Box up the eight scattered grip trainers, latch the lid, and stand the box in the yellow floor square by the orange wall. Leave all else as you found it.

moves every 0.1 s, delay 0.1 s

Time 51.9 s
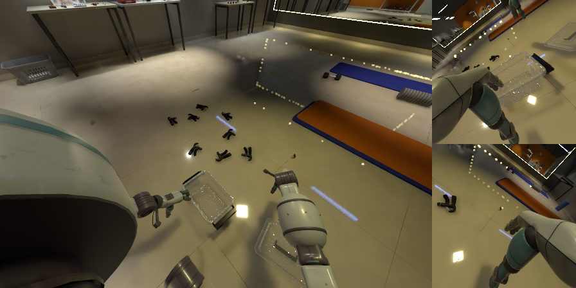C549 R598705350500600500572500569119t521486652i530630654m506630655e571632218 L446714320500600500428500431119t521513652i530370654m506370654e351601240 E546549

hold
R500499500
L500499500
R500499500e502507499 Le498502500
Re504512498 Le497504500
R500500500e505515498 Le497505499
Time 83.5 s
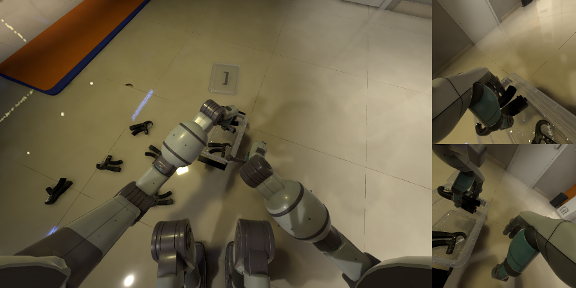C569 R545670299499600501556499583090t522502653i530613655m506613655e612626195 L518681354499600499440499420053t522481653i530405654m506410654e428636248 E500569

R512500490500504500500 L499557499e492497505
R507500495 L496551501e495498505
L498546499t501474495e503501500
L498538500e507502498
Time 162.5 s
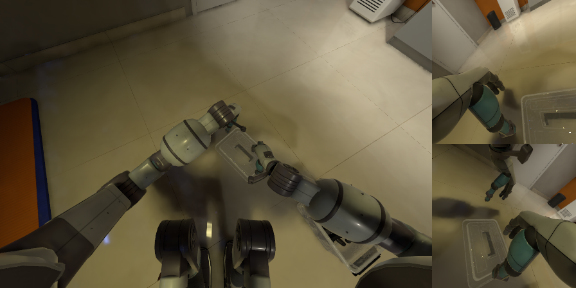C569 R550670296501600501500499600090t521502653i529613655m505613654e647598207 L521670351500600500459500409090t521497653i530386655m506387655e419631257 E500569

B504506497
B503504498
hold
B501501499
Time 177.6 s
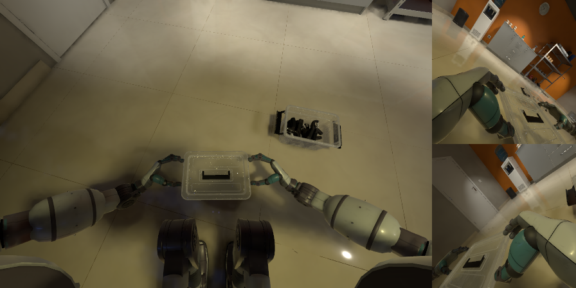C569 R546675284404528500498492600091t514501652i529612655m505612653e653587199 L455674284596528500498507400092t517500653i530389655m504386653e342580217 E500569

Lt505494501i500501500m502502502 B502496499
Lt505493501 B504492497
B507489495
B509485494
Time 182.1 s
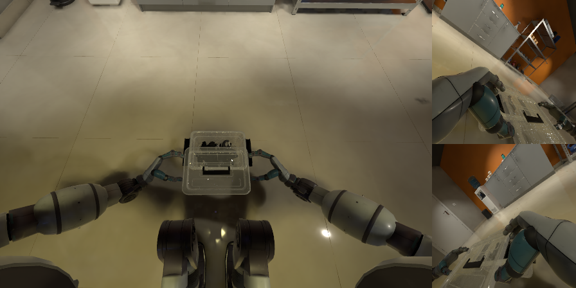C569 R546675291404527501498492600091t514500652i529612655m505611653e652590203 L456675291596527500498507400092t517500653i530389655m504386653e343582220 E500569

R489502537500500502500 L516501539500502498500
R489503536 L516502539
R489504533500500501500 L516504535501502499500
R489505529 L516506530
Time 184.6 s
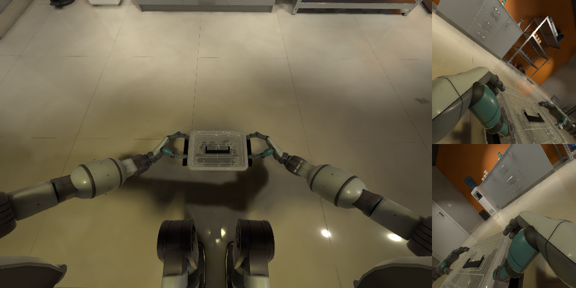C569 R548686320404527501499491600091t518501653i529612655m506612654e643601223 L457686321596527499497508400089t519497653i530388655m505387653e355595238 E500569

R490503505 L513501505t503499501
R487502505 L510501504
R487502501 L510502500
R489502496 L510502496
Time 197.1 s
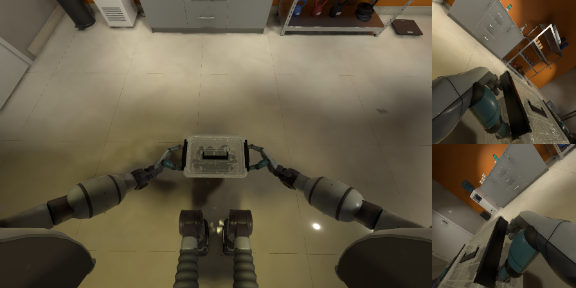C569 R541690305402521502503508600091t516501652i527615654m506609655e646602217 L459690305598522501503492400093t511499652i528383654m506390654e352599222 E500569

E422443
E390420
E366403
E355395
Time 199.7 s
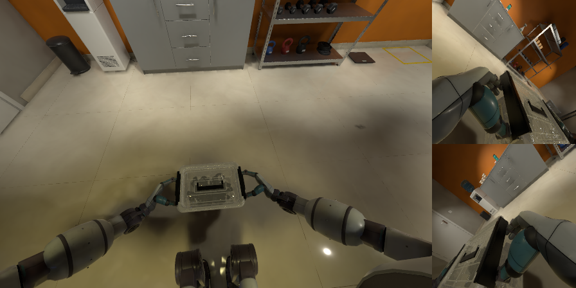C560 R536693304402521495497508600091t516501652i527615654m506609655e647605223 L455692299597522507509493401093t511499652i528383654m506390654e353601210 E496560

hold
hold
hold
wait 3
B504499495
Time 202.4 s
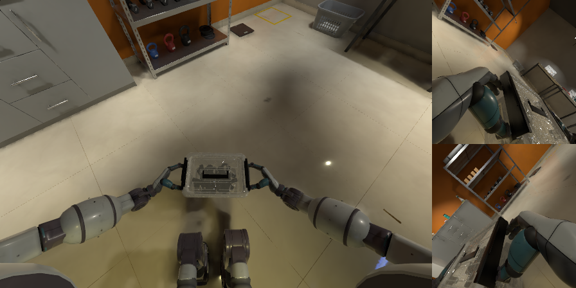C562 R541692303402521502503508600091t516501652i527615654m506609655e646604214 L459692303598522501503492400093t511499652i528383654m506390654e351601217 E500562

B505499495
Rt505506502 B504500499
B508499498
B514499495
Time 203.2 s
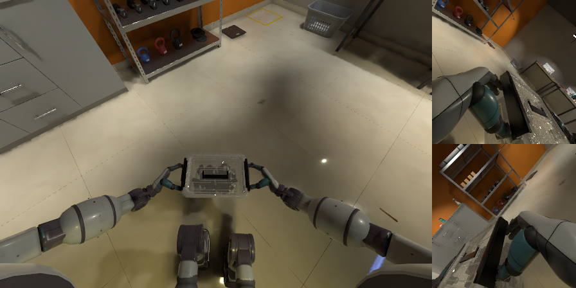C562 R541692303402521501503508600091t516501653i527615654m506609655e646604214 L459692303598522501503493400093t511499652i528383654m506390654e352601218 E500562

B541497487
B545497486
B548496484
B552495482
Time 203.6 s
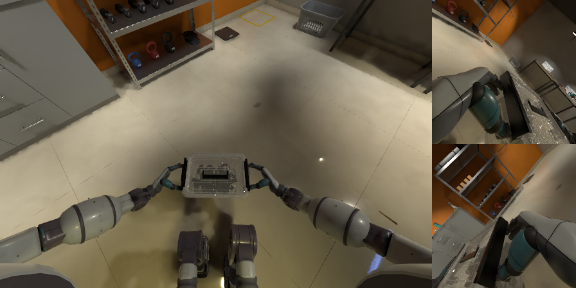C562 R541692303402521501503508600091t516501653i527615654m506609655e646604213 L459692303598522501503493400093t511499652i528383654m506390654e352601217 E500562

B557495481
B561495481
B564495480
B566494478
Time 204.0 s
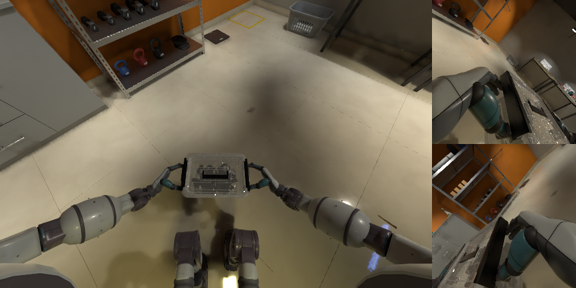C562 R541692303402521501503508600091t516501653i527615654m506609655e646604213 L459692303598522501503493400093t511499652i528383654m506390654e352601216 E500562

B569494477
B571493476
B573493476
B575493475
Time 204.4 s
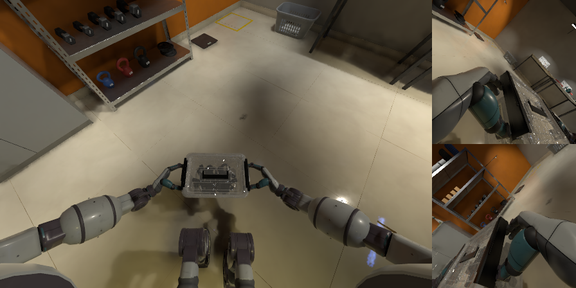C562 R541692303402521501503508600091t516501653i527615654m506609655e646604212 L459692303598522501503493400093t511499652i528383654m506390654e352601215 E500562

B576493475
B577493475
B578493475
B578493474
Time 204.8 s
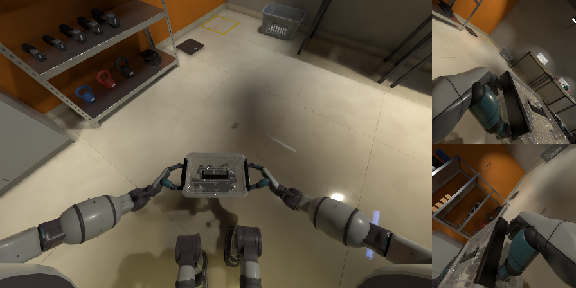C562 R541692303402521501503508600091t516501653i527615654m506609655e646604212 L459692303598522501503493400093t511499652i528383654m506390654e352601215 E500562

B578493474
B577493475
B576493475
L507496500 B575493475
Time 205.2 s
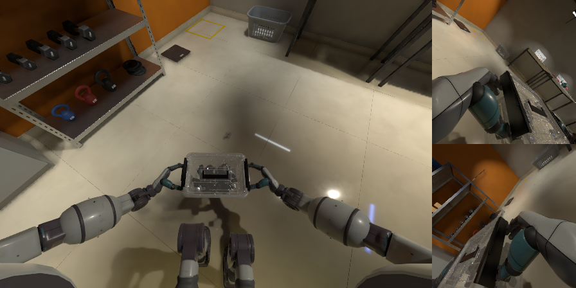C562 R541692303402521501503508600091t516501653i527615654m506609655e646604212 L459692303598522501503493400093t511499652i528383654m506390654e352601215 E500562

B573493476
B571494477
B568494478
B566494478
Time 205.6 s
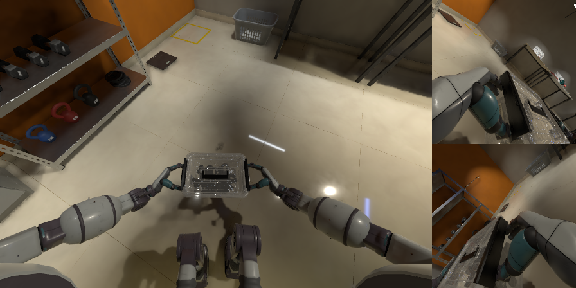C562 R541692303402521501503508600091t516501653i527615654m506609655e646604212 L459692303598522501503493400093t511499652i528383654m506390654e352601215 E500562

B563494479
B560495480
B556495482
B552496483
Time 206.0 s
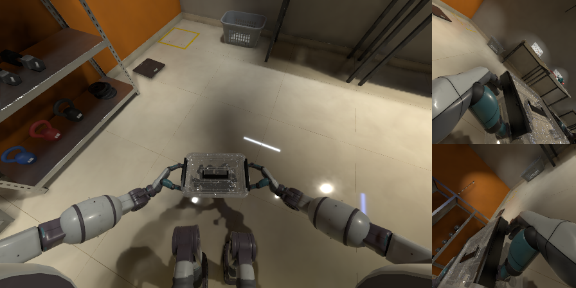C562 R541692303402521501503508600091t516501653i527615654m506609655e646604213 L459692303598522501503492400093t511499652i528383654m506390654e352601216 E500562

B548496484
B543497485
B539497487
B534497489
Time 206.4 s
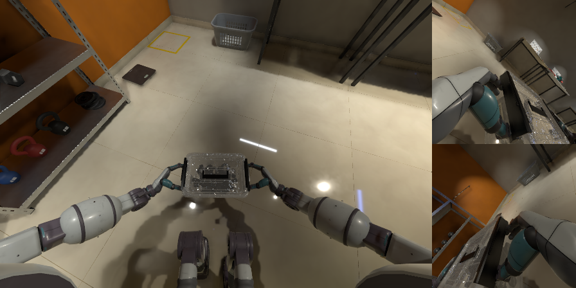C562 R541692303402521501503508600091t516501653i527615654m506609655e646604213 L459692303598522501503492400093t511499652i528383654m506390654e352601217 E500562

B529498491
B524498492
B519499494
B514499495
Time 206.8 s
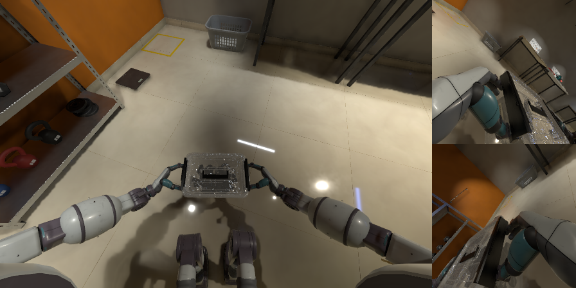C562 R541692303402521501503508600091t516501653i527615654m506609655e646604214 L459692303598522501503493400093t511499652i528383654m506390654e352601218 E500562

B509499497
hold
B502500501
B505500501
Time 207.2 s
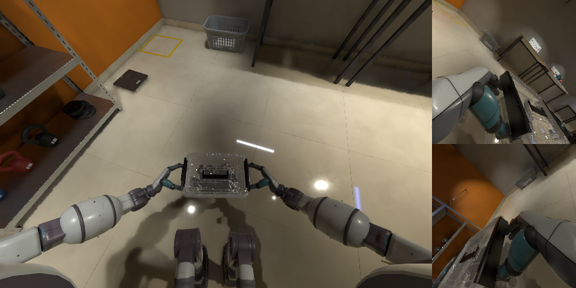C562 R541692303402521501503508600091t516501653i527615654m506609655e646604215 L459692303598522501503493400093t511499652i528383654m506390654e352601220 E500562

B509500502
B514499502
B518499503
B521499503
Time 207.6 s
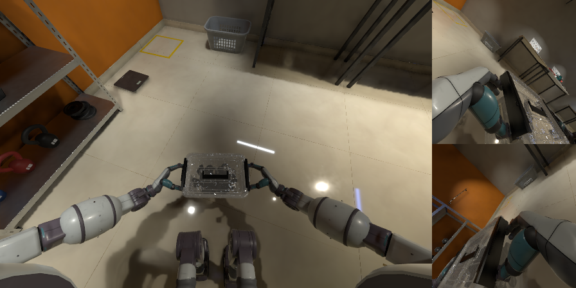C562 R541692303402521501503508600091t516501653i527615654m506609655e646604214 L459692303598522501503493400093t511499652i528383654m506390654e352601219 E500562

B524499504
B528499504
B532499505
B535499506
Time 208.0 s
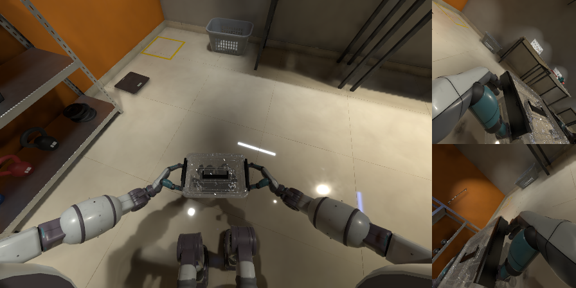C562 R541692303402521501503508600091t516501653i527615654m506609655e646604213 L459692303598522501503493400093t511500652i528383654m506390654e352601219 E500562

B538498507
B541498507
B545498507
B548498508
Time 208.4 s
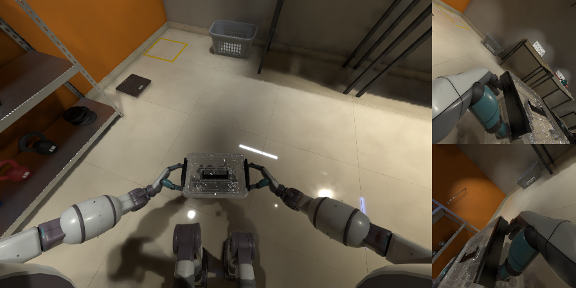C562 R541692303402521501503508600091t516501653i527615654m506609655e646604212 L459692303598522501503493400093t511499652i528383654m506390654e352601218 E500562

B551498508
B554498509
B557498509
B559498510
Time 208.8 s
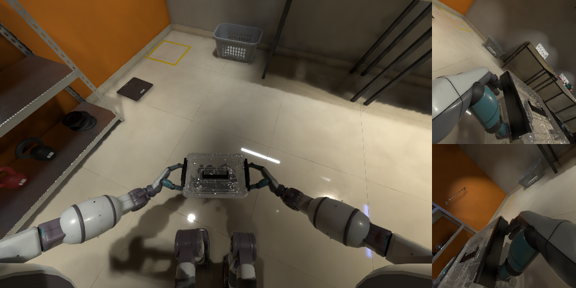C562 R541692303402521501503508600091t516501653i527615654m506609655e646604212 L459692303598522501503493400093t511499652i528383654m506390654e352601218 E500562

B562498510
B564498511
B566498511
B568497511
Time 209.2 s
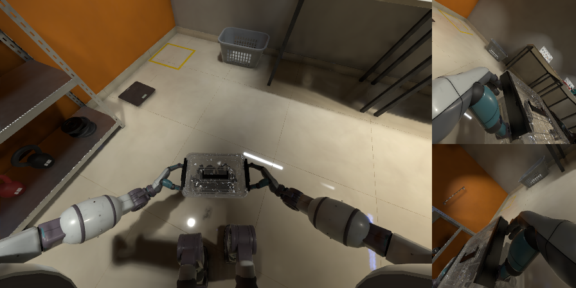C562 R541692303402521501503508600091t516501653i527615654m506609655e646604211 L459692303598522501503493400093t511499652i528383654m506390654e352601217 E500562

B571497511
B572497512
B574498512
B575498512
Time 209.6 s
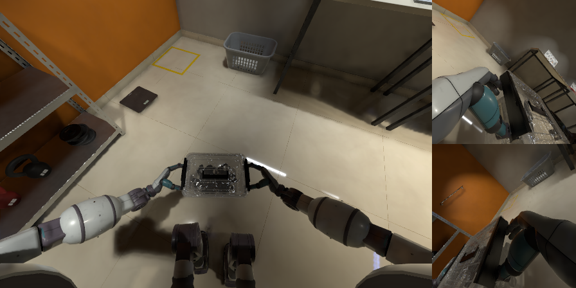C562 R541692303402521501503508600091t516501653i527615654m506609655e646604210 L459692303598522501503492400093t511499652i528383654m506390654e352601217 E500562

B576497513
B577497513
B578497513
B579497513
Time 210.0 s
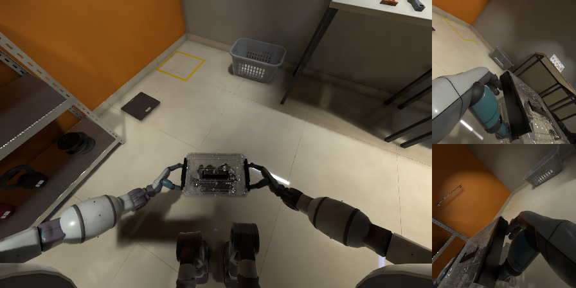C562 R540692303402521501503508600091t516501653i527615654m506609655e646604210 L459692303598522501503493400093t511499652i528383654m506390654e352601217 E500562

B580497513
B580497513
B580498513
B580498513
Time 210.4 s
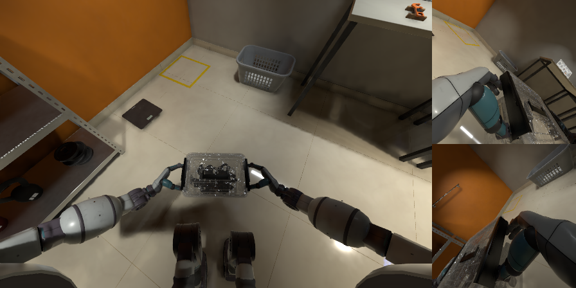C562 R541692303402521501503508600091t516501653i527615654m506609655e646604210 L459692303598522501503493400093t511499652i528383654m506390654e352601217 E500562

B580497513
B579497513
B579497513
B578497513
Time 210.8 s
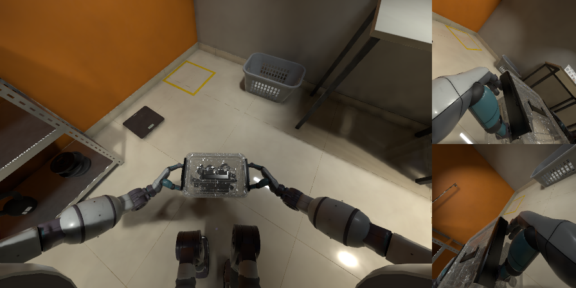C562 R540692303402521501503508600091t516501653i527615654m506609655e646604210 L459692303598522501503493400093t511499652i528383654m506390654e352601217 E500562

B577497513
B576498513
B575498512
B573497512
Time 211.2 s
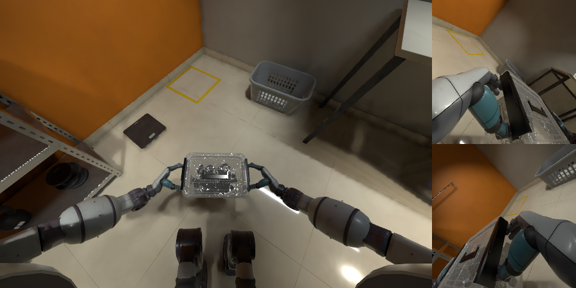C562 R541692303402521501503508600091t516501653i527615654m506609655e646604210 L459692303598522501503493400093t511499652i528383654m506390654e352601217 E500562

B572497512
B570497512
B568498511
B566498511
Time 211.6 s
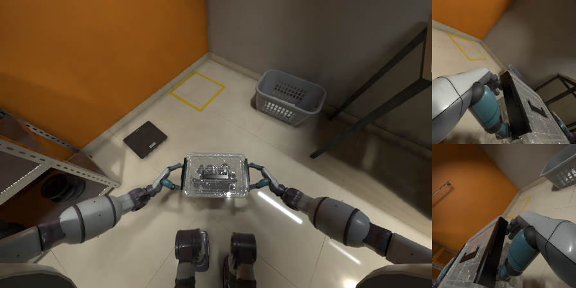C562 R541692303402521501503508600091t516501653i527615654m506609655e646604211 L459692303598522501503492400093t511499652i528383654m506390654e352601217 E500562

B564498510
B561498510
B558498509
B556498509
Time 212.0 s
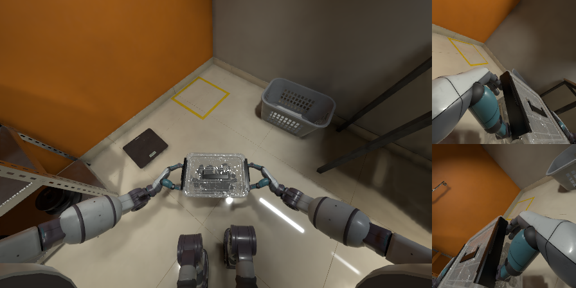C562 R541692303402521501503508600091t516501653i527615654m506609655e646604211 L459692303598522501503492400093t511499652i528383654m506390654e352601217 E500562

B554497509
B551498509
B547498508
B544498507
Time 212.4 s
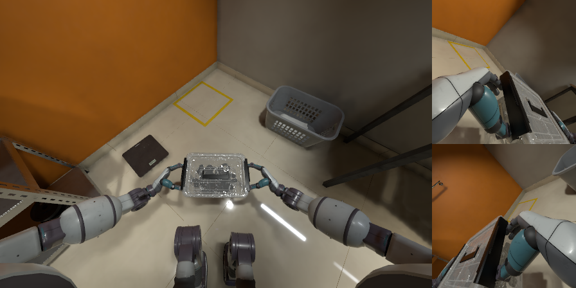C562 R540692303402521501503508600091t516501653i527615654m506609655e646604212 L459692303598522501503492400093t511499652i528383654m506390654e352601218 E500562

B541498507
B538499506
B534499506
B531499505
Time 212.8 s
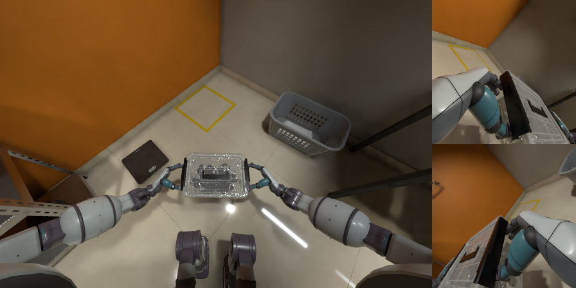C562 R541692303402521501503508600091t516501653i527615654m506609655e646604213 L459692303598522501503492400093t511499652i528383654m506390654e352601218 E500562

B527499505
B523499504
B520499503
B516499502
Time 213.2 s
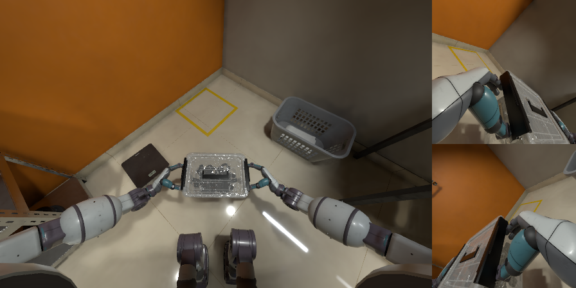C562 R541692303402521501503508600091t516501653i527615654m506609655e646604213 L459692303598522501503492400093t511499652i528383654m506390654e352601219 E500562

B513499502
B509499502
hold
hold
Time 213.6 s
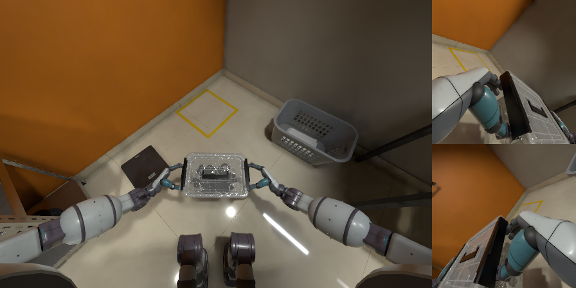C562 R541692303402521501503508600091t516501653i527615654m506609655e646604214 L459692303598522501503492400093t511499652i528383654m506390654e352601220 E500562

hold
hold
hold
hold
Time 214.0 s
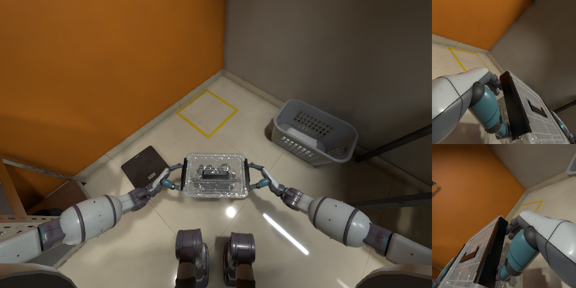C562 R541692303402521501503508600091t516501653i527615654m506609655e646604215 L459692303598522501503493400093t511499652i528383654m506390654e352601220 E500562

B502499501
B507498502
B513497503
B519496504
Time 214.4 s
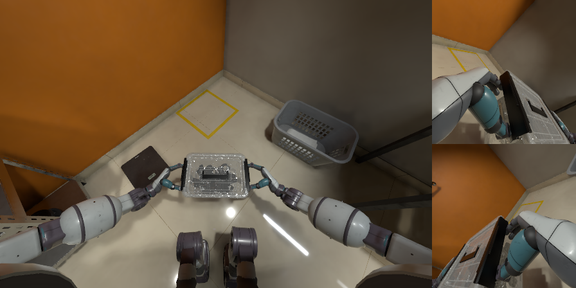C562 R541692303402521501503508600091t516501653i527615654m506609655e646604215 L459692303598522501503493400093t511500652i528383654m506390654e352601220 E500562

B524494506
B530493507
B535491509
B540490510
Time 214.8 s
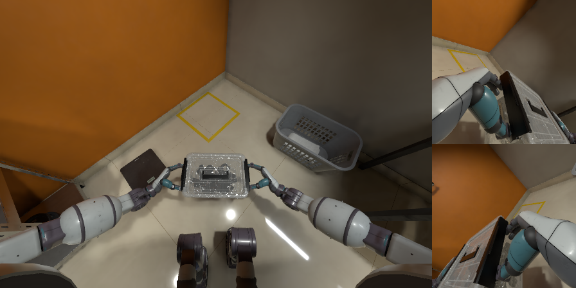C562 R541692303402521501503508600091t516501653i527615654m506609655e646604213 L459692303598522501503493400093t511500652i528383654m506390654e352601219 E500562

B544489511
B549489512
B553488513
B557487514
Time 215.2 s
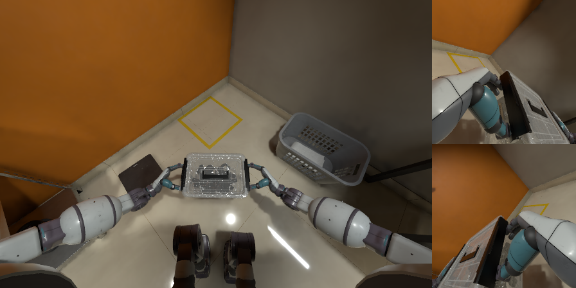C562 R541692303402521501503508600091t516501653i527615654m506609655e646604212 L459692303598522501503493400093t511499652i528383654m506390654e351601218 E500562

B560485515
B564484516
B567484516
B569484517
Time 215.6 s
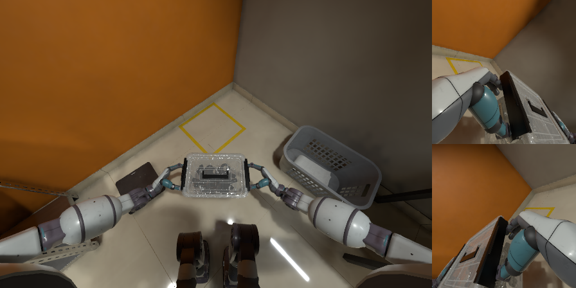C562 R541692303402521501503508600091t516501653i527615654m506609655e646604211 L459692303598522501503493400093t511499652i528383654m506390654e351601218 E500562

B571484518
B573483518
B575483518
B575482518
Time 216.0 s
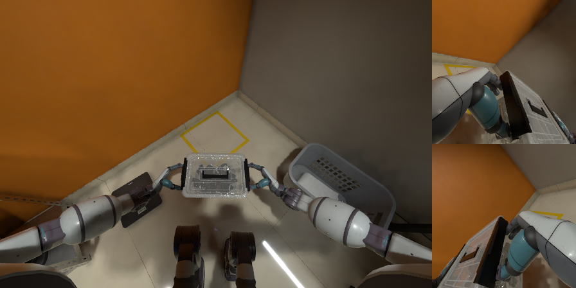C562 R541692303402521501503508600091t516501653i527615654m506609655e646604210 L459692303598522501503493400093t511499652i528383654m506390654e351601217 E500562

B576482519
B575482519
B575483519
B574483518
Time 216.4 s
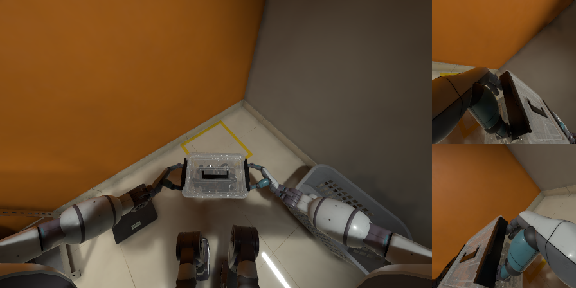C562 R541692303402521501503508600091t516501653i527615654m506609655e645604210 L459692303598522501503493400093t511499652i528383654m506390654e351601217 E500562

B573483518
B571483517
B568484517
B566485516
